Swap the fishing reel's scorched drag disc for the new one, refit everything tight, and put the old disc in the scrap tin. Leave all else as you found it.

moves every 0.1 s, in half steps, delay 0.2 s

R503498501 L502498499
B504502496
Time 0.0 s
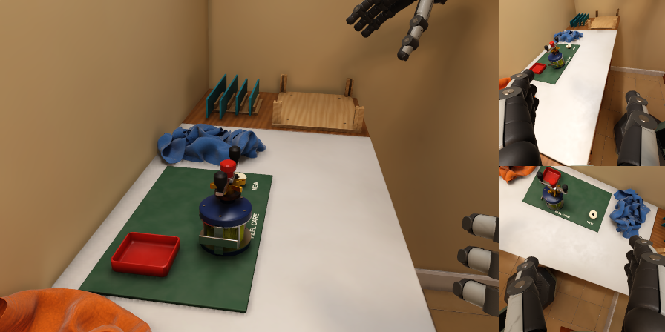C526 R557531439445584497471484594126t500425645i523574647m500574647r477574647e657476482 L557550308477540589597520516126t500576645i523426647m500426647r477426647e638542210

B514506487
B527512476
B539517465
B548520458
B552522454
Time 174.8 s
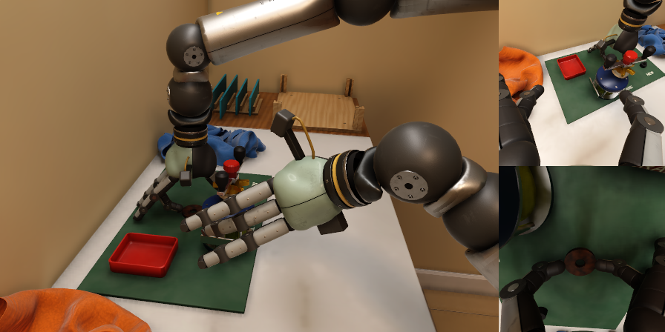C526 R474612419499600500400499490038t500469630i523597634m500524629r477597634e543511423 L499574366432553550559500581112t500566645i523398629m500436647r477398629e592585280

R503496498i500497502
R503488498r500498501
R504478499t500505499i500496502m500493498
R503472498i500495503m500492498r500498502
R501456494500494500500t500506498i500494504m500491497r500494504
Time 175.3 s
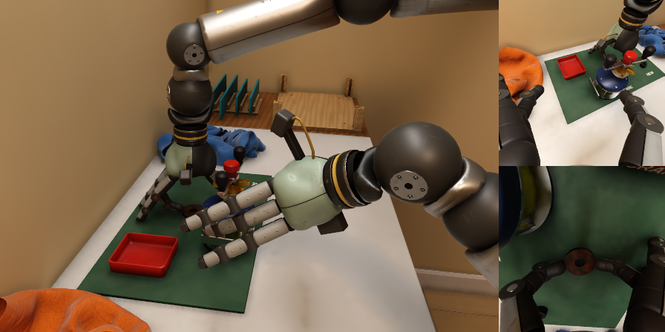C526 R474611419499600500400499490037t500470629i523592637m500524631r477593637e543510424 L498574366432553550559500581112t500566645i523398629m500436647r477398629e592585280

R500432488500484500500i500493504m500490496r500493504
R495424477501462502500t500505498i500493504m500491496r500495503
R489436462502432503500m500492497r500496502
R482458447503408505500t500504499i500496502m500493497r500496502e485460469
R478482440505394504500i500499500r500497501 Le502500503
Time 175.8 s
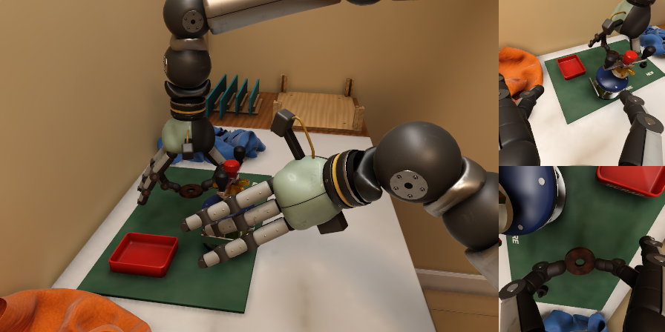C526 R473596416498600500405498469036t500470629i523583643m500524631r477586641e543501425 L499574366432553550559500581112t500566645i523398629m500436647r477398629e592585280

R475496440505388504500i500502499m500494497
R475504440506388506500t500503499i500504498m500494498r500501499
R475504440507386507500i500505498r500503498
R477506439509386506500i500504498r500504498
R478508440509388506500i500503498r500504498
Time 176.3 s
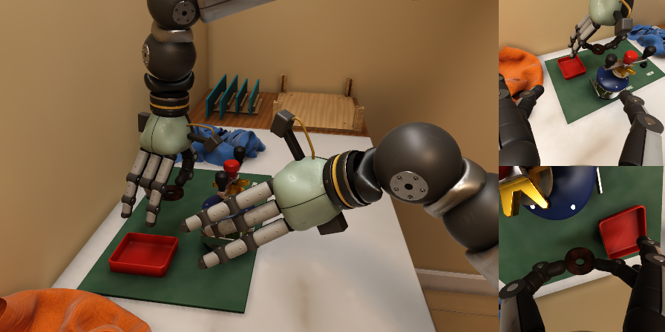C526 R465594400494600500478499403036t500469629i523583643m500524631r477583642e538495414 L498574366432553550559500581112t500566645i523398629m500436647r477398629e592584280

R479514442509392506500i500502498m500495498e487512447
R481518453509412506500i500503498r500502499e489524454
R489520469505444504500i500503498r500503499e493526467
R496516486504470502500i500503498r500503498e495522477
R502508496e497516488
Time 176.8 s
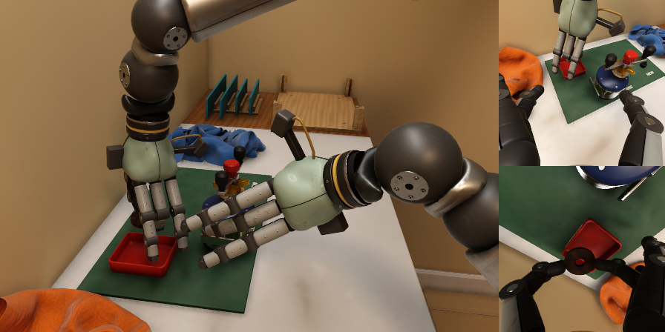C526 R459598386490599500565507424036t500469629i523588640m500524631r477588640e535498402 L498574366432553550559500581112t500566645i523398629m500436647r477398629e592584280

Ri500502499r500501499
hold
hold
hold
hold
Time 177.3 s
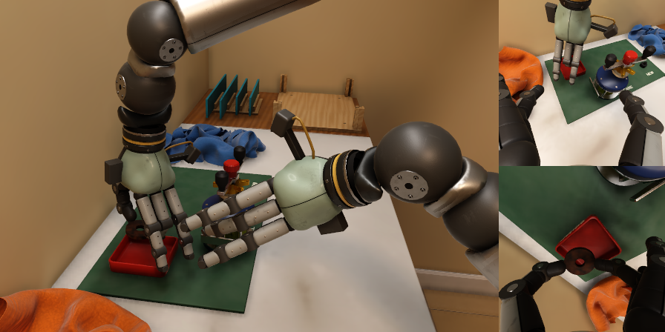C526 R458599385489599500571508430036t500469629i523591638m500524631r477591638e535499401 L498574366432553550559500581112t500566645i523398629m500436647r477398629e593584280

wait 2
R503510501
R502524499
R502530496
R502528496500498500500
R503526498
R504526499t500502499m500496498r500501500
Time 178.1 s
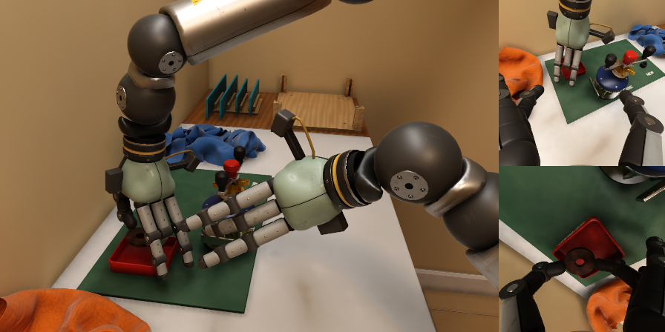C526 R458605385489599500571508430036t500469629i523591638m500524631r477591638e534504399 L498574366432553550559500581112t500566645i523398629m500436647r477398629e593584280

R503518501t500501500m500499500r500501500
R503508498t500499500m500501500r500499500
hold
Rt500498500m500502500r500499500
R504498499t500498500
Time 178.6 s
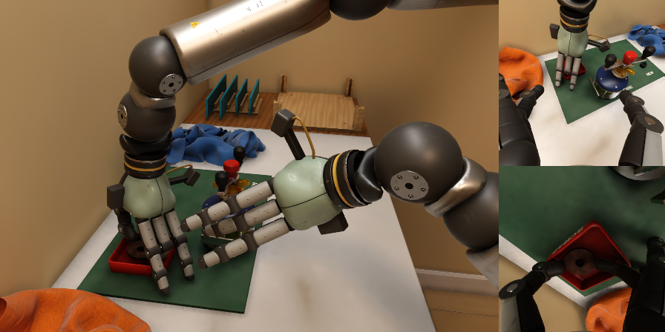C526 R458609385489599500571508430037t500469629i523592638m500524631r477591638e534507397 L499574366432553550559500581112t500566645i523398629m500436647r477398629e593584280

R504496499t500496500m500504500
R502494499t500494502i500503498m500507500r500504497
R503492498t500497502i500506496r500507495
R504492499t500499501i500510492r500509494
Rr500507494
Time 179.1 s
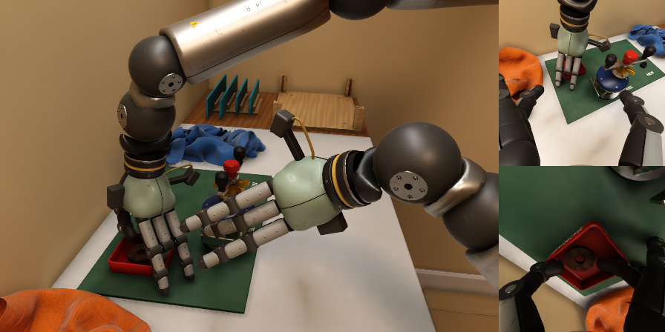C526 R458609385490599500571507430046t500465630i523593637m500529631r477592637e534506398 L498574366432553550559500581112t500566645i523398629m500436647r477398629e593584280

R504496499t500502498r500505496
Ri500504496
Ri500504496r500502498
hold
R503494498
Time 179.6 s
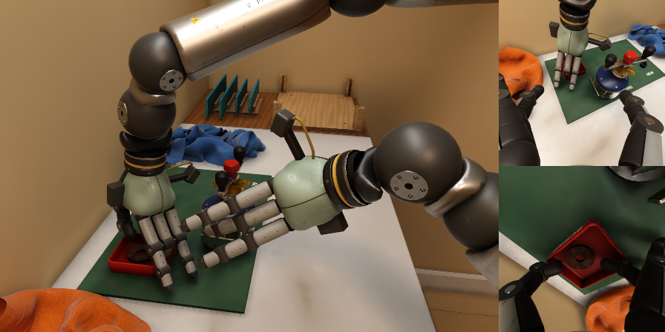C526 R458608385489599500571508430048t500466629i523598633m500532631r477602630e534506398 L499574366432553550559500581112t500566645i523398629m500436647r477398629e593584280

R503482498
R504466499t500498503i500504496m500502503
R503450501t500494508m500506507r500501500
R503434501t500491512m500509511
R503410498t500491513m500510512
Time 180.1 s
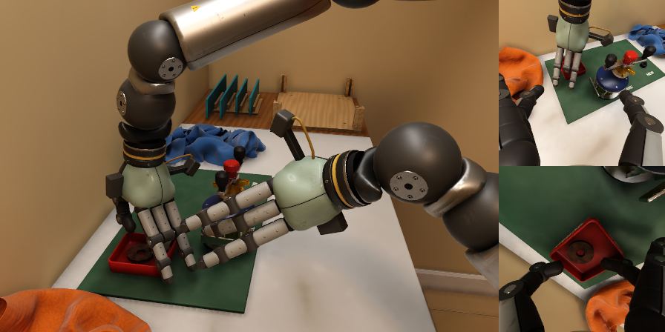C526 R458602385489599500571508430052t500465632i523598633m500535634r477602629e534501400 L498574366432553550559500581112t500566645i523398629m500436647r477398629e593584280

R504392499t500490509i500504496m500510509
R504380499
R507380500
R517382508501500504500e522426526
R533388517499500510500i500504496
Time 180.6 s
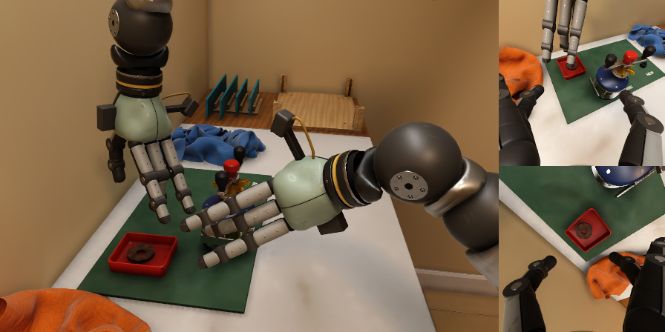C526 R458573385489599500571508430079t500451645i523598634m500548647r477603629e537484405 L499574366432553550559500581112t500566645i523398629m500436647r477398629e593584280

R551410534499500517500t500500499
R563432542500500522500t500499500
R574446552499500527500t500499500
R584458555499500532500
R577470545500500529500i500504497
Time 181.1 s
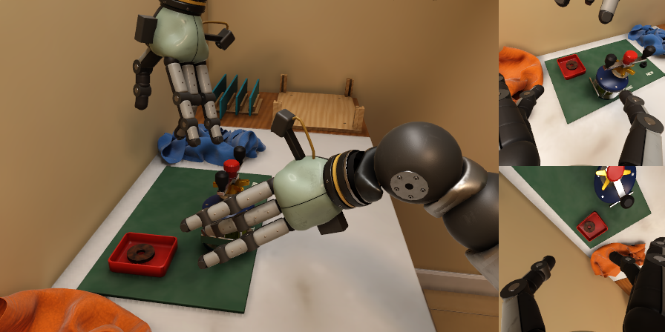C526 R471551395471596500569521430080t500450645i523597634m500548647r477603629e554468433 L499574366432553550559500580112t500566645i523398629m500436647r477398629e592585280

R554480527500500519500
R529490512501500509500
R510496501i500504496
hold
Ri500504497
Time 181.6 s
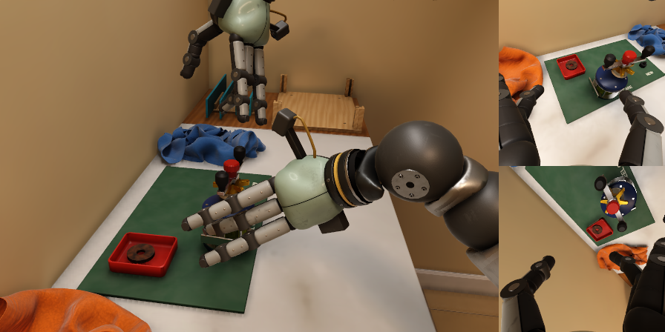C526 R483546403456590500564532430080t500450645i523600632m500548647r477603629e570469450 L499574366432553550559500581112t500566645i523398629m500436647r477398629e593585280

hold
hold
Ri500501499
hold
hold
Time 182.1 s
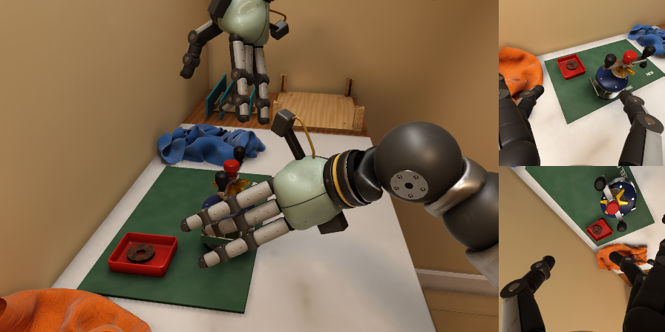C526 R483546403456590500564531430080t500450645i523603629m500548647r477603629e570469450 L499574366432553550559500581112t500566645i523398629m500436647r477398629e592585280

hold
hold
hold
hold
hold
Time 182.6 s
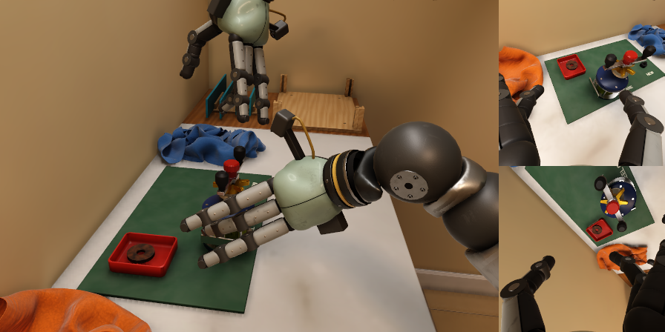C526 R483546403456590500564531430080t500450645i523602629m500548647r477603629e570469450 L499574366432553550559500581112t500566645i523398629m500436647r477398629e592585280

hold
hold
hold
hold
hold
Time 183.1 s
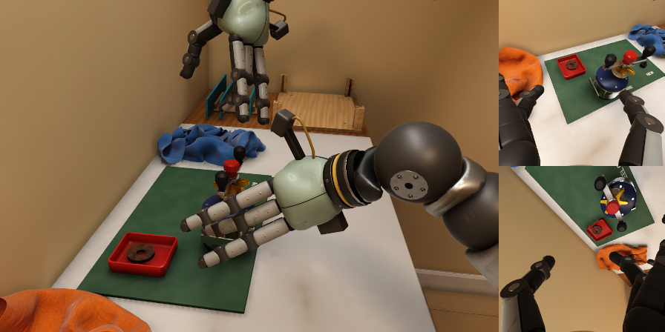C526 R483546403456590500564531430080t500450645i523602629m500548647r477603629e570469450 L499574366432553550559500581112t500566645i523398629m500436647r477398629e592585280

done
